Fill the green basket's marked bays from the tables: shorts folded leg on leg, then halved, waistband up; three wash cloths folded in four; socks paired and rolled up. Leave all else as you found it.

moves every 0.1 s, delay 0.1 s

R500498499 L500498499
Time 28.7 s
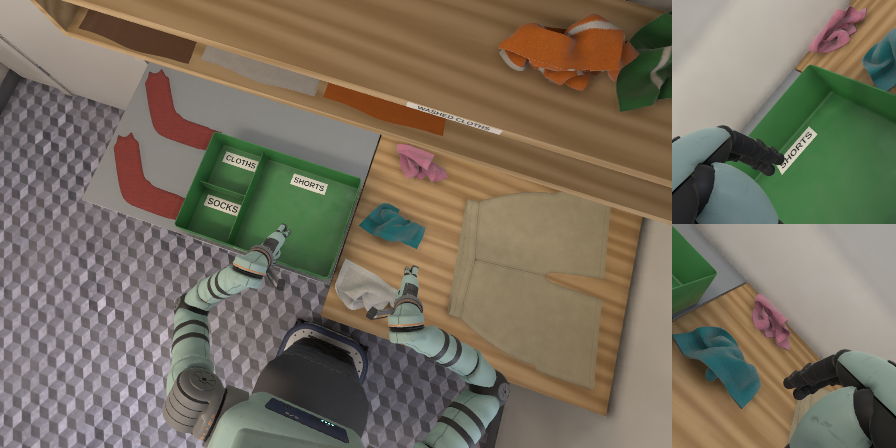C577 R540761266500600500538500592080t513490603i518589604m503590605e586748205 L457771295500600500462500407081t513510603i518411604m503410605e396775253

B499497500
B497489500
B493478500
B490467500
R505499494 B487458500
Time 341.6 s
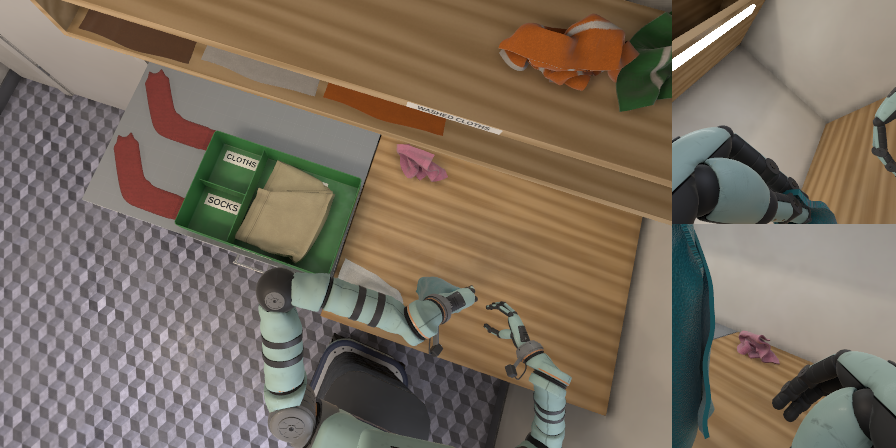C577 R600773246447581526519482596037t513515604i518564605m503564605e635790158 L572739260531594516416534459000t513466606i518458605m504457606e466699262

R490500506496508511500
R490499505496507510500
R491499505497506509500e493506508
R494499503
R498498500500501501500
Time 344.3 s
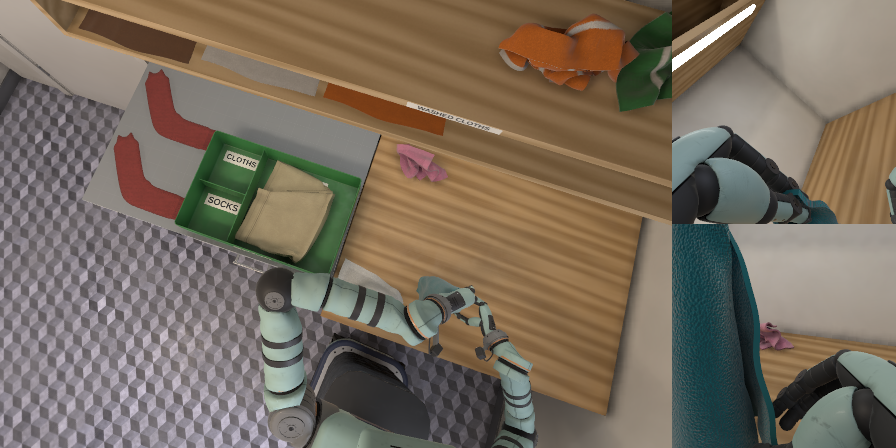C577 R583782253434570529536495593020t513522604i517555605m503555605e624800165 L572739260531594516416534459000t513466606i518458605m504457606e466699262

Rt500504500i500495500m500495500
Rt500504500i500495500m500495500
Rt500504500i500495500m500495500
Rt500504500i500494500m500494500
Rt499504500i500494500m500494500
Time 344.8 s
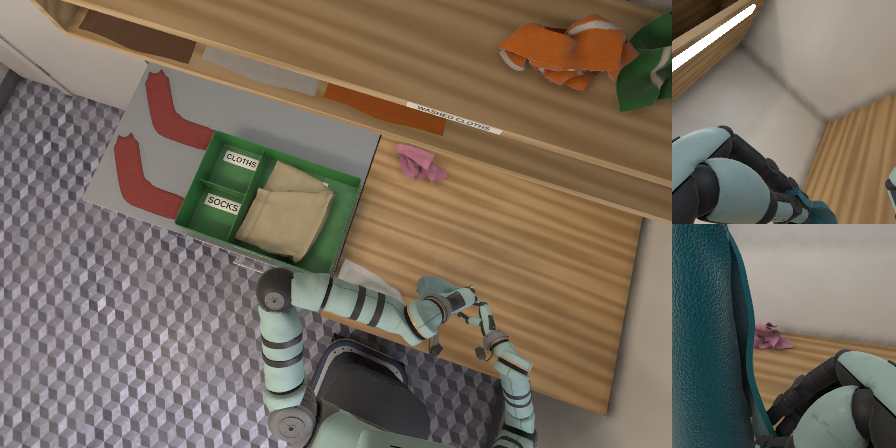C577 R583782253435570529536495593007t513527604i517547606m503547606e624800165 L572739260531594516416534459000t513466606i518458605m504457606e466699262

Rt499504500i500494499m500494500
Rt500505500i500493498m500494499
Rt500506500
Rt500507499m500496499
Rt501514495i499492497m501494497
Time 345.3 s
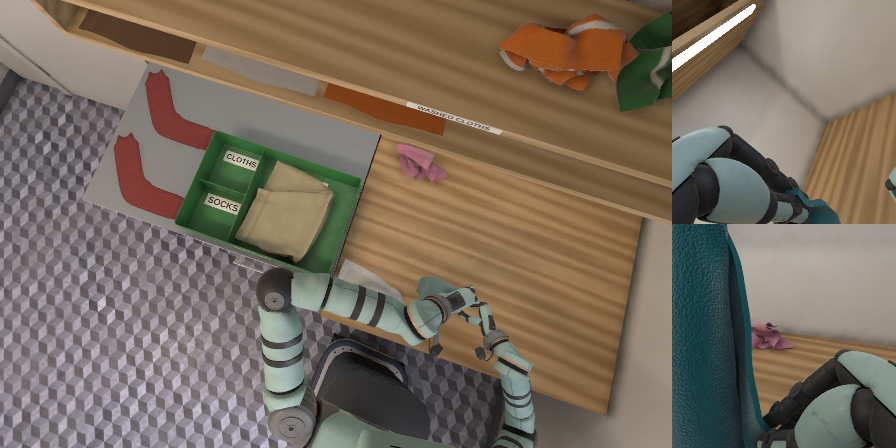C577 R583782253434570529536495593000t513530606i518542605m503541606e624800165 L572739260531594516416534459000t513466606i518458605m504457606e466699262

Rt503525489i498484493m501489495
Rt504533482i497478488m502486492
hold
hold
hold
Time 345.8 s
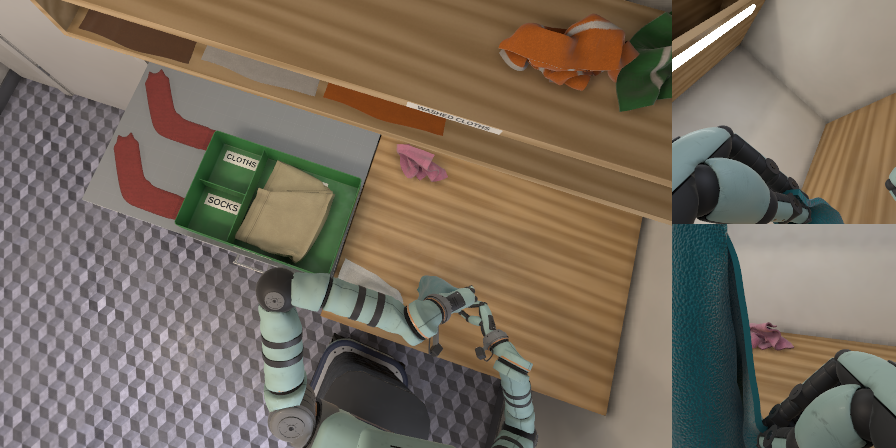C577 R583782253435570529536495593000t513532605i517539604m503539606e624800165 L572739260531594516416534459000t513466606i518458605m504457606e466699262

hold
hold
hold
hold
hold
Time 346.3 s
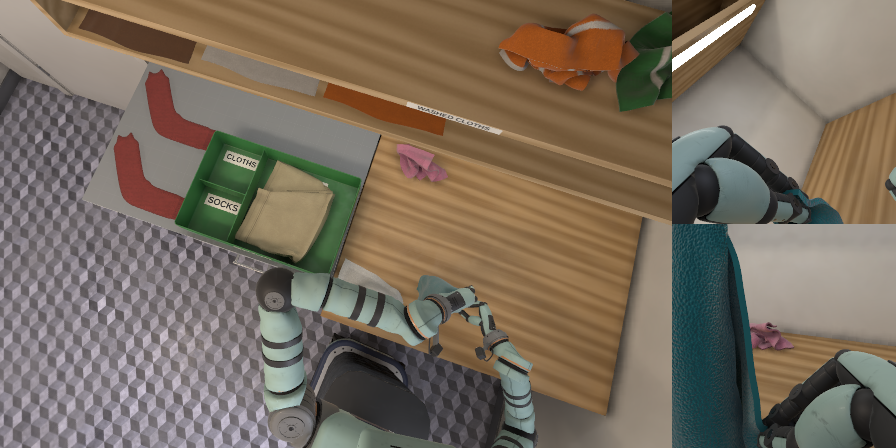C577 R583782253435570529536495593000t513533605i518539605m503538606e624800165 L572739260531594516416534459000t513466606i518458605m504457606e466699262

hold
hold
hold
hold
hold
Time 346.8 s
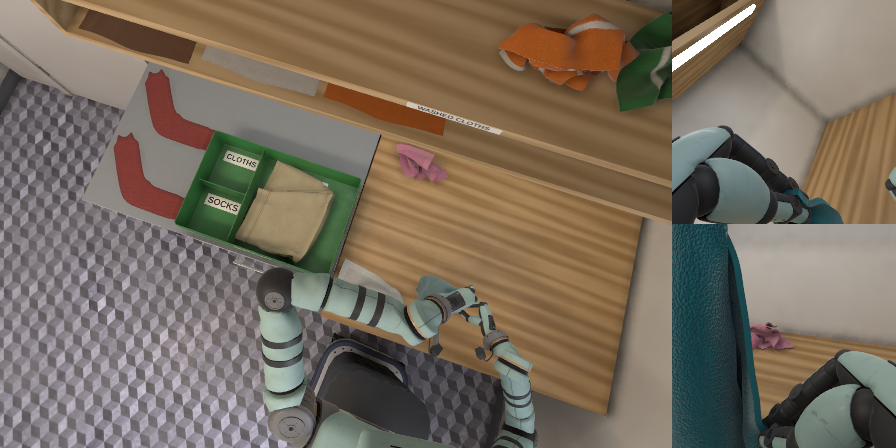C577 R583782253435570529536495593000t513533605i518539605m503538606e624800165 L572739260531594516416534459000t513466606i518458605m504457606e466699262

hold
hold
hold
R502495499499499497500 L497499498500505501500
R504492498498498495500 L495500498500509503500
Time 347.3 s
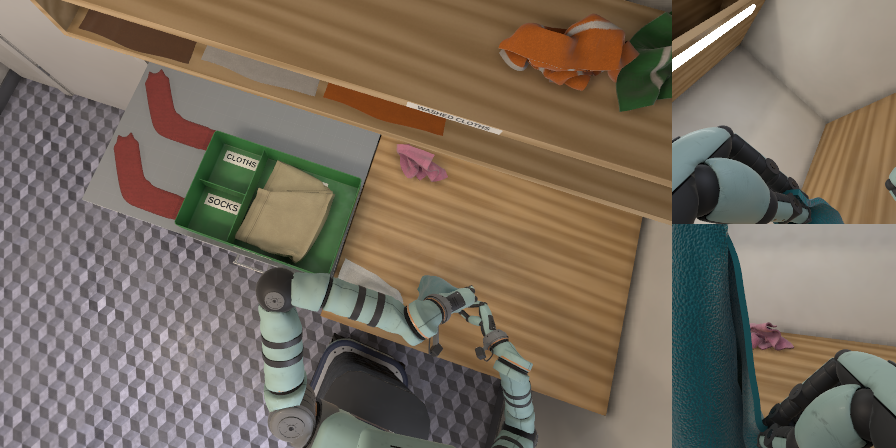C577 R583782253435570529536495593000t513533605i518539605m503538605e624800165 L572739260531594515415534460000t513466606i518458605m504457606e466699262

R505491498497498493500 L494501498499511503500
R506490498497498492500 L494502497499512503500
R506489498497497492500 L493502496500513504500
R507489498497497492500 L494502496500514504500e495505502
R508489497497498492500 L495503496499514503500
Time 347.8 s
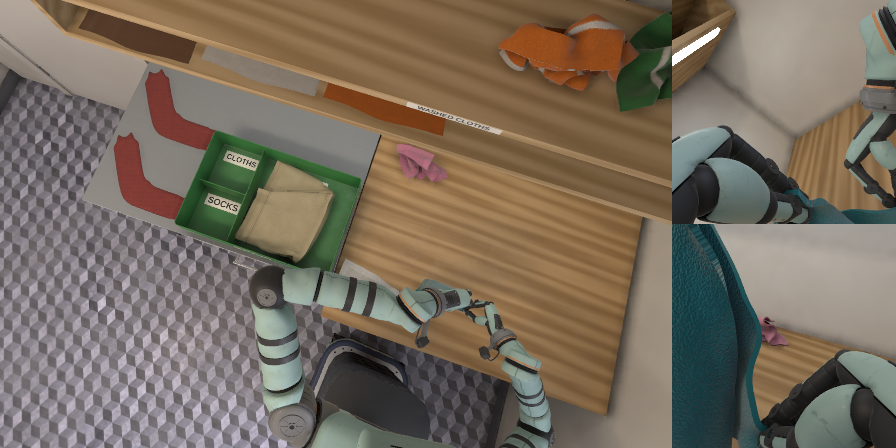C577 R587778252444580522531495595000t513533604i518539605m503538605e632791169 L568740258527596508406528481000t513466606i518459605m504458606e462702263

R509489497497497492500 L495503495499514504500
R509488498497497491500 L495503495500515504500
R509488497497497491500t504531484 L496504495500515504500
R510488497497497491500 L496504495500515504500
R510488497497497491500 L496505494500515504500
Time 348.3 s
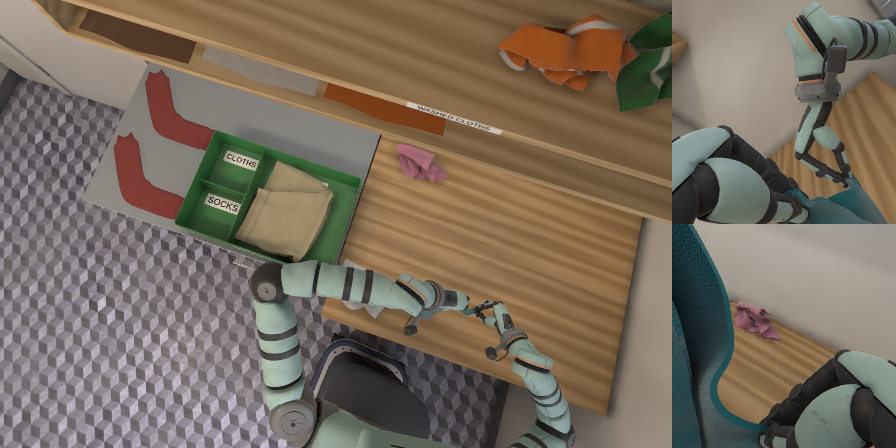C577 R593772251457589514525496597000t513534604i518540605m503537605e639780172 L566743256521598500402521507000t513465606i518459605m504458606e461707265

R510488497496497491500e506482506 L497505494500516504500
R511488497497497491500 L497505494500516504500
R512488497498497491500 L497505493501516504500
R512489496499496491500m501492494 L498505493501515504500
R512489496501495492500 L499506493501515504500
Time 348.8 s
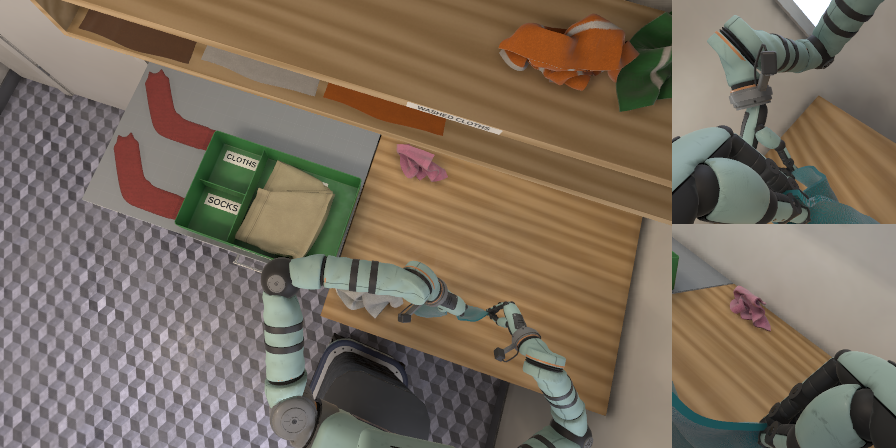C577 R600767249473596507519498598000t513535604i518541605m503536604e643769174 L565747253512599496408513537000t513465606i518459605m504458606e466714268

R512489496501495492500 L499506493502515503500
R513488496501495492500m501492495 L500506492503515503500
R513488496501495492500 L500507491502515503500
R513489496501496493500 L501507492502514502500
R513490497501496493500e501498499 L501507492502513502500
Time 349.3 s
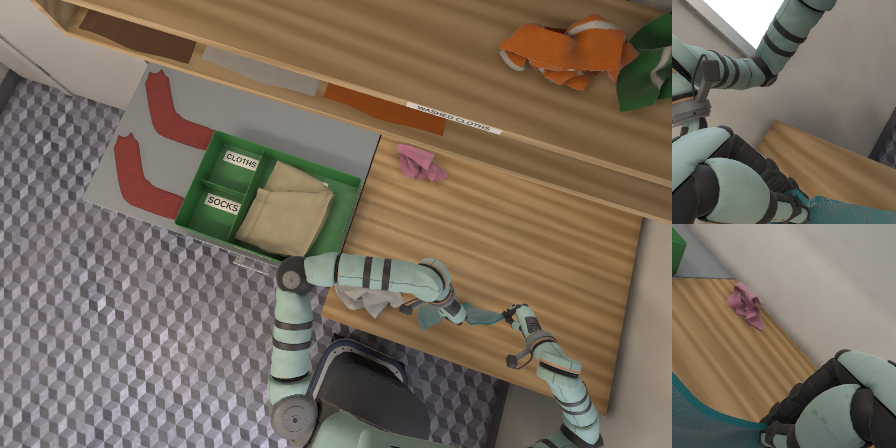C577 R608762248487599507508494599000t513535604i518541605m504535604e646763172 L565751249506600497422506562000t513465606i518459605m504457606e473719270

R512490496501495493500e501499500 L502507492502513503500
R512490496501495493500 L502506492502513503500
R512491497501496494500 L502506492502512502500e514503499
R510492497500497495500 L501505493502510502500e513501498
R506494497500498496500 L500503495501506501500e508502499
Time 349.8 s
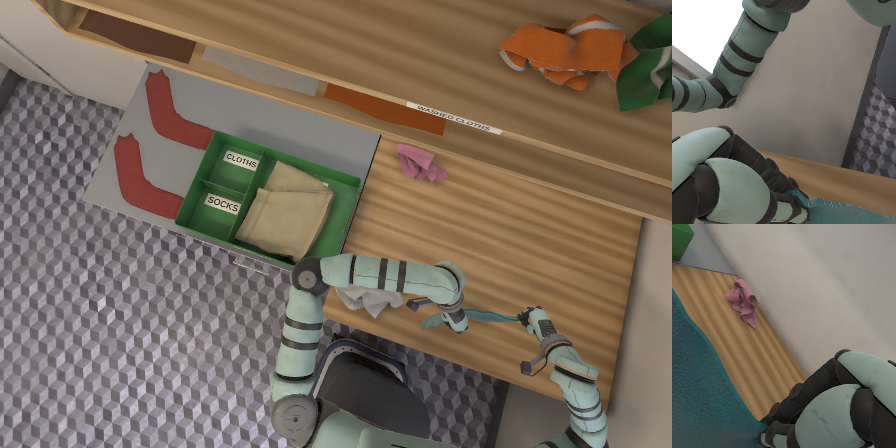C577 R616757246498600508499492600000t513535604i518541605m504535603e648761170 L566756245500600500439500579000t513465606i518459605m504457606e481721270

hold
hold
hold
hold
hold
